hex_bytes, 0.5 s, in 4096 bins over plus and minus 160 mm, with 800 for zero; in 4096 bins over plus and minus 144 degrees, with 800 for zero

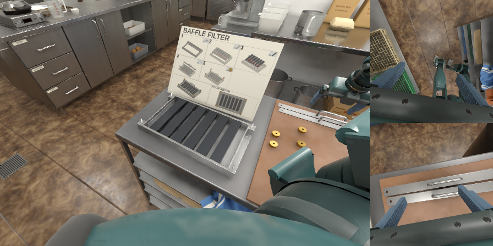R 546 398 472, 15 94 31, 89 1 -45, 110. L -394 252 47, -1 100 0, 87 1 50, 110. Base. Head -30 46. Camera 491, 0 72 69, 100 0 0

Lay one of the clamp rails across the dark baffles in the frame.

92295087F7F57FF816000800800800800800800000800800800800800
